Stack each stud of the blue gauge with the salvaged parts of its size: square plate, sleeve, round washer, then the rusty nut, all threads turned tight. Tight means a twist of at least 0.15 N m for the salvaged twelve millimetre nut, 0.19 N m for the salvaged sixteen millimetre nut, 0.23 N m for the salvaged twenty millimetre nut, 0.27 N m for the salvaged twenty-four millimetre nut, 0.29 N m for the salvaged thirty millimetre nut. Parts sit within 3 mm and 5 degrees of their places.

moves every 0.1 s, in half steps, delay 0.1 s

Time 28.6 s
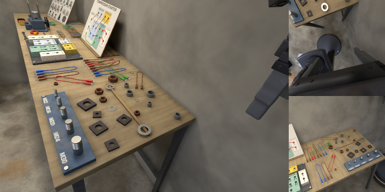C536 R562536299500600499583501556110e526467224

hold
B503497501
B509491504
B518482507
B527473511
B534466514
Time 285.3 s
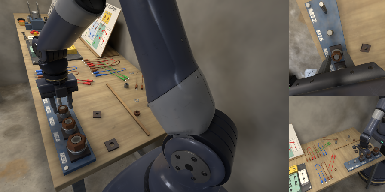C536 R444608356500600500565500576040e492486325

R502498498500390498500
R502498500502388500500
R502498500502390500500
R502498500500390498500
R500498500500390498500
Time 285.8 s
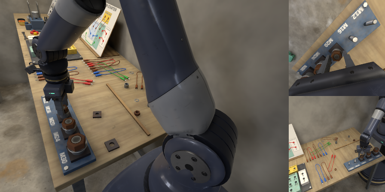C536 R444608356500600500467500594040e491486325

R502500500500388500500
R502500500502388500500
R502498500502390500500
R502498498500392500500
R502498498500404500500
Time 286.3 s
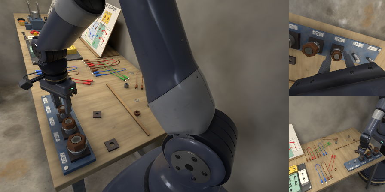C536 R444608356500600500402500518040e491486325

R502500500500426500500
R502498500500456500500
R502498500500484500500
hold
R502500500500500500460
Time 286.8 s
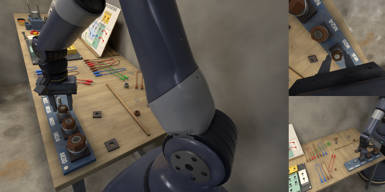C536 R444608356500600500404500472040e491486325

hold
hold
hold
R502498500502506500500
R502498500500538500500
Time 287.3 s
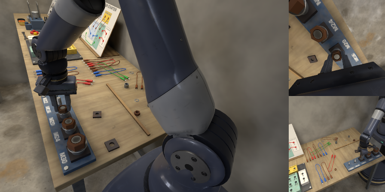C536 R444608356500600500404500472029e491486325

R502498500500576502500
R502498500500598502500
R502498500500606502500
R502498500500608502500
R502498500500610502500
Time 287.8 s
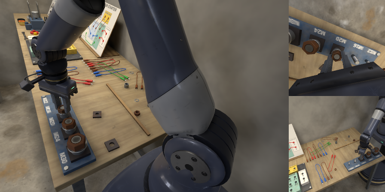C536 R444608356501600500413501548029e491486325

R502498500500610502500
R502498500500610502500
R502498500499608504500
R502498500499610504500
R502498500500610502500
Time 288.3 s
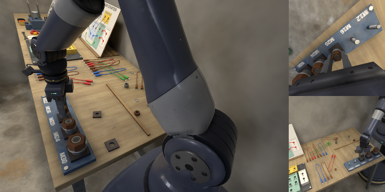C536 R444608356501600500496500600029e491486325

R502498500500610502500
R502498500500610502500
R502498502500608502500
R502498502500608502500
R502498502500610502500
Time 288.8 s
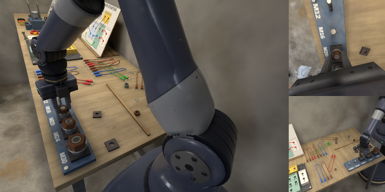C536 R444608356501600500584499555029e491486325

R502498502502610502500
R502498502502610502500
R502498502502610502500
R502498502502610502500
R504498503502608502500
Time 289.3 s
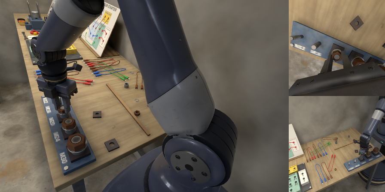C536 R444608356501600500590499456029e491487325

R504498503502606502500
R504498503502594502500
R504498503502580502500
R504498501502568502500
R504498501502558502500
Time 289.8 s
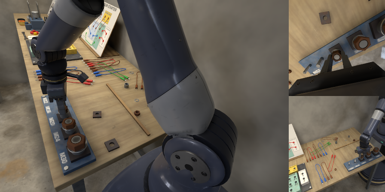C536 R444609356501600499524499403029e491487325

R504498501502554502500
R504498501502552502500
R504498501502534500500
R504498501500516500500
hold
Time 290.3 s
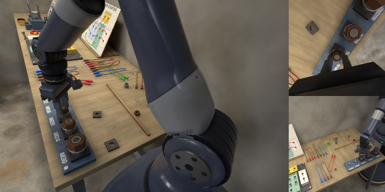C536 R444609356500600500487500401029e491486325

hold
R504498501500506500511
hold
hold
hold
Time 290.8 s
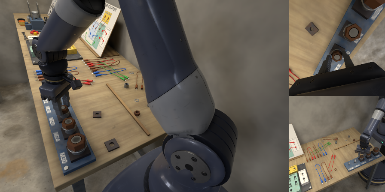C536 R444608356500600500484500401040e491486325

hold
hold
R502484500
R504468499500498500500
R522454489500490500500
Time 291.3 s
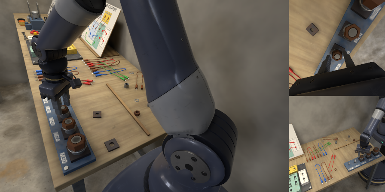C536 R444605356500600500484500401040e493485324

R544452478500482500513
R570468466500474500500
R590488455500468500500
R596506452500468500500
R598514452500468500500
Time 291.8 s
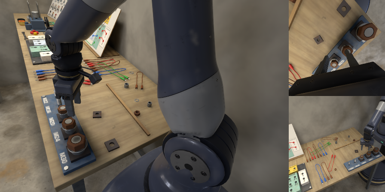C536 R463599347500600500508500400053e507475316

R596520452500468500500
R594522454500468498500
R591534457500468498500
R581546462500468500500
R559556471500466500500
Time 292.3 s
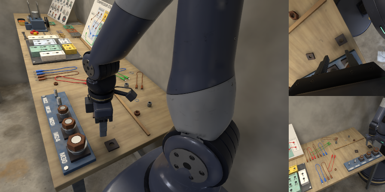C536 R488607335499600500538501408053e515472313

R537558483500468498500
R517544495500478498500
R507528497500488500500
R502514498500494500500
hold
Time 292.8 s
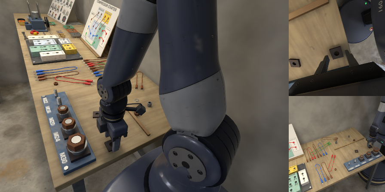C536 R493618332500600500555500416053e507476320

hold
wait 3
R498500502
hold
hold
hold
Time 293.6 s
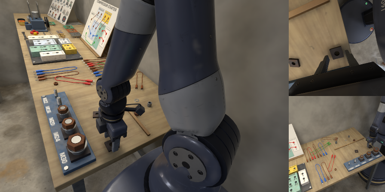C536 R492618332500600500555500416053e506477320

R504502501
R506506501500498500500
R506508501
R504506503
R502506500
